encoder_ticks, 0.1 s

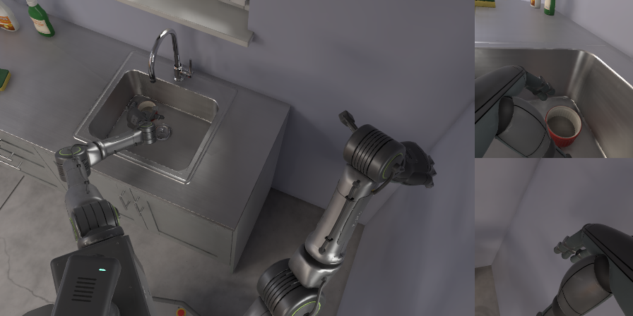R joints 125 9 30 14 -114 25, 701 24 1712, 0 0 -100, 100 0 0, 114, tips 18 -13 147, 25 124 148, 5 125 149, -15 125 145, -33 123 122. L joints -14 53 75 -2 -64 157, 328 919 864, 49 46 -74, 68 -73 -1, 114, tips 18 12 147, 28 -123 148, 7 -124 149, -12 -48 78, -25 -46 71. Torso joints 886. Camera 237 -224 2580, 19 41 -89, 93 -37 3
3468,2154,2392,2211,749,2328,114,18,-13,147,25,124,148,5,125,149,-15,125,145,-33,123,122,1885,2656,2902,2027,1315,3831,114,18,12,147,28,-123,148,7,-124,149,-12,-48,78,-25,-46,71,886

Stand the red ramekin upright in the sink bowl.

3467,2154,2393,2211,749,2329,114,18,-13,147,25,124,148,5,125,149,-15,125,145,-33,123,122,1809,2690,3087,2044,1226,3858,114,18,12,147,28,-123,148,7,-123,149,-12,-48,79,-25,-46,71,886
